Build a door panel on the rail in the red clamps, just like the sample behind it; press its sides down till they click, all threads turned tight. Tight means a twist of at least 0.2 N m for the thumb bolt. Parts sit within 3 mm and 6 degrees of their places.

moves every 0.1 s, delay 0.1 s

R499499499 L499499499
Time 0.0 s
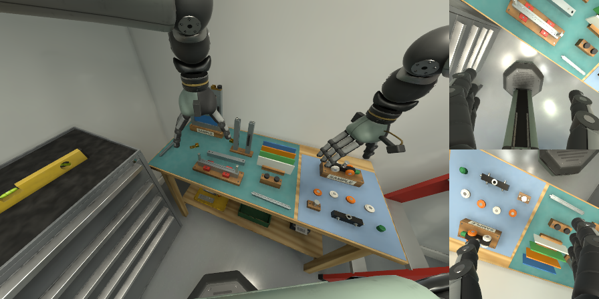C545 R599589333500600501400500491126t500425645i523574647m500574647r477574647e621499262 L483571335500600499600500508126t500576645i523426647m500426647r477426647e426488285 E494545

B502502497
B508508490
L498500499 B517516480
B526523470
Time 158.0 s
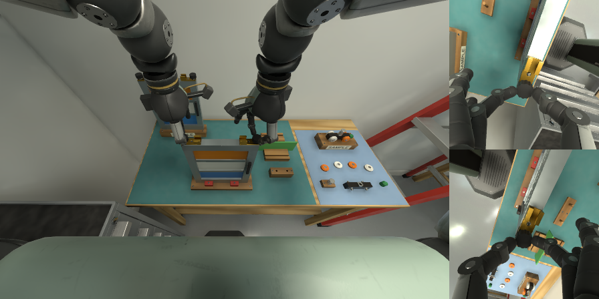C555 R522578318500600501449499586021t500480644i523578645m500518647r477579645e591490290 L470578317500600500531500405020t500520644i523422645m500482646r477422645e405482280 E500555

R500498498500441500500t500497500i500507496m500504500r500507497e497493494 L500498498500441500500t500504500i500492496m500496500r500492496
R500500499500441500500i500514492m500504500r500515492 L500500499500441500500i500486492m500495500r500484491
R500500500500441500500t500497501i500518488r500516490e497494495 L500500499500441500500i500481488r500483490
R500499499500441500500i500515490m500502501r500515489 L501499499500441500500i500487491r500484490
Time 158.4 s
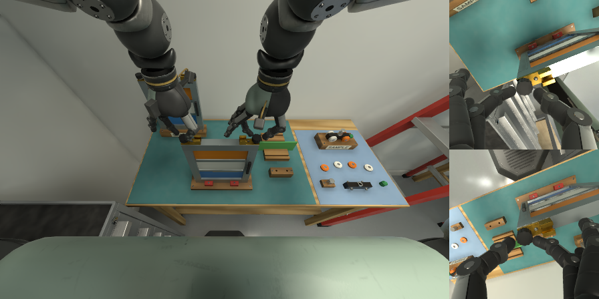C555 R522576318499600501402499518025t500478644i523584642m500520646r477585642e590487287 L470577317500600500592500461026t500523644i523416642m500480646r477416642e404485283 E500555

R500499498500441499500i500511492r500510492e496493494 L501499499500441500500i500489492r500490492e499505506
R500499498500441499500t500499500i500507495m500501500r500507494 L500499499500441500500i500493494r500493494
R500499499500441500500r500504497e495493493 L500499498500441500500i500495496
R500500499500442500500i500502498 L500500499500441500500r500497498
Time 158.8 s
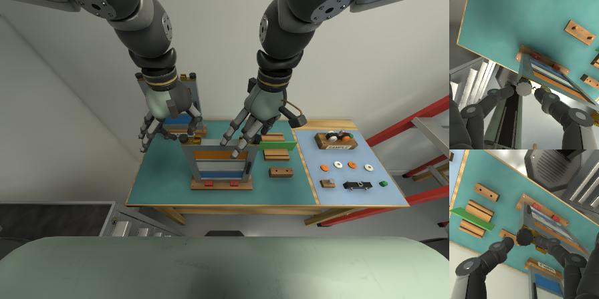C555 R522576318500600501425500434029t500476645i523601631m500523647r477600631e588484284 L470577317500600500588500547029t500524644i523400632m500477646r477400631e403487285 E500555

R501500499500442500500r500501499 L500500499500442500500e499505505
R501499499500441500500 L500500499500442500500
R500499498500441500500i500502498e494493493 L501499498500442500500e502497498
R500500498500441500500i500503497e497498500 L500499498500441500500e503495497
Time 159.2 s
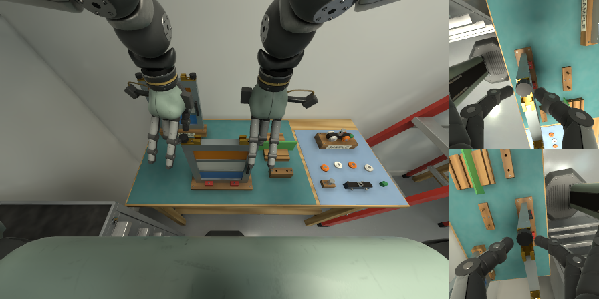C555 R522576318499600501492501400029t500476645i523601631m500523646r477602630e587481281 L470577317500600500530500595029t500524644i523398629m500477646r477397629e402490287 E500555

R500499498500441499500 L500499498500441500500
R500500499500441500500 L500500499500441500500e499505505
R500500500500441500500e500502502 L500500500500441500500e501499499
R500499499500442500500 L500499499500441500500e502496497
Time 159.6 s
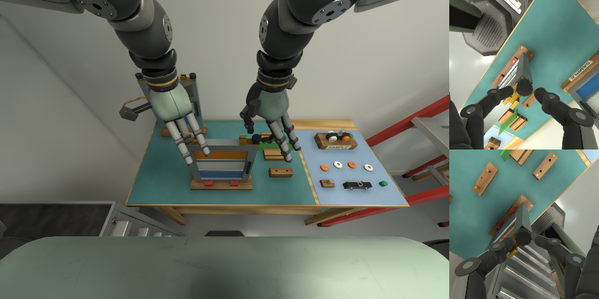C555 R522576318500600501572501431029t500476645i523601631m500523646r477602629e586480280 L470577317500600500446500584029t500524644i523398629m500477646r477397629e402490288 E500555

R501499499500441500500 L501498499500441500500
R501499498500441500500e501503504 L500499498500441500500e499504504
R500499498500441500500 L500500499501441500500e499502502
R500500499500442500500 L500500499501442500500e501497497
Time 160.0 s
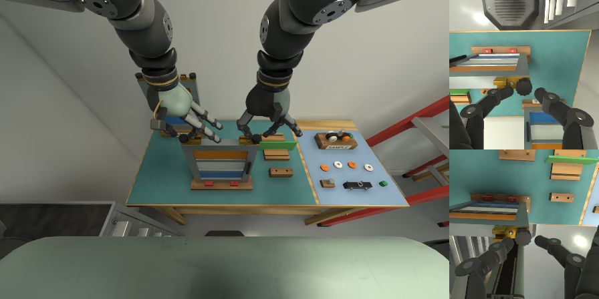C555 R522576318499600501597500523029t500476645i523601631m500523646r477602629e586480280 L470577317500600500400500499029t500524644i523398629m500477646r477397629e402490287 E500555

R500499499500441500500e500502503 L500499498500441499500e501498498
R500499498500441500500 L500499498500441499500
R500499499500445500500 L500500499500445500500
R500500500500465500500 L500500500500465500500e500503503
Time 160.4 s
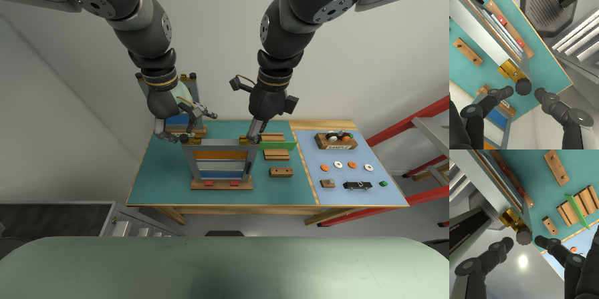C555 R522576318499600501554500584029t500476645i523601631m500523646r477602629e586480280 L470577317500600500428500430029t500524644i523398629m500477646r477397629e402490287 E500555

L500499499
hold
R501499498501500500500 L501499498500500500500
hold
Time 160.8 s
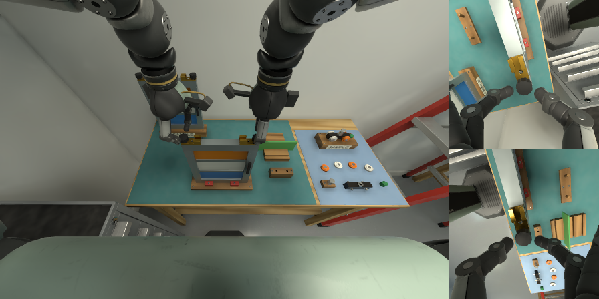C555 R522576318499600500516500599029t500476645i523601631m500523646r477602629e586479279 L470577317500600500463500407029t500524644i523398629m500477646r477397629e402490287 E500555

R500499499
Rt500501500i500502498m500499500 L500500499m500501500
R500503499t500505500m500496500 L500503499t500496500m500504500
R500506499500504500500 L500506499500504500500
